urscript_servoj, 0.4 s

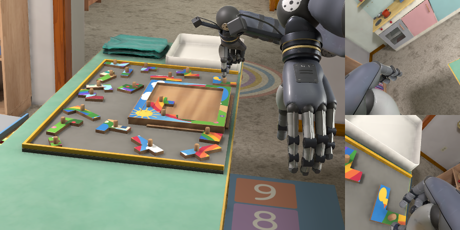R joints -34 22 33 126 -2 -111 97, 177 -525 57, 0 0 -100, -49 -87 0, 16, tips 15 25 124, 15 69 125, 7 44 74, -10 41 65, -22 39 59. L joints 82 86 -90 135 55 -109 127, 359 430 231, 0 0 -100, -17 -99 0, 96, tips 15 12 123, 21 -106 124, 4 -106 125, -13 -107 122, -28 -104 102. Torso joints 721. Base. Camera 707 1186 595, -19 -91 -37, -98 19 5
servoj([-0.5880, 0.3798, 0.5762, 2.2065, -0.0420, -1.9364, 1.6918]) # right
rq_move(212) # right
set_thumb([0.015, 0.025, 0.124]) # right
set_index([0.015, 0.069, 0.125]) # right
set_middle([0.007, 0.044, 0.074]) # right
set_ring([-0.010, 0.041, 0.065]) # right
set_little([-0.022, 0.039, 0.059]) # right
servoj([1.4351, 1.4992, -1.5700, 2.3638, 0.9642, -1.8943, 2.2100]) # left
rq_move(0) # left
set_thumb([0.015, 0.012, 0.123]) # left
set_index([0.021, -0.106, 0.124]) # left
set_middle([0.004, -0.106, 0.125]) # left
set_ring([-0.013, -0.107, 0.122]) # left
set_little([-0.028, -0.104, 0.102]) # left
set_torso([0.721])
set_base([0.000, 0.000, 0.0000])

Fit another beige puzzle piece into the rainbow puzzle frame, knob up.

servoj([-0.4422, 0.1867, 0.6740, 2.2075, -0.2439, -1.9016, 1.4247]) # right
rq_move(211) # right
set_index([0.015, 0.069, 0.126]) # right
set_little([-0.021, 0.039, 0.059]) # right
servoj([1.4363, 1.4988, -1.5690, 2.3643, 0.9656, -1.8961, 2.2097]) # left
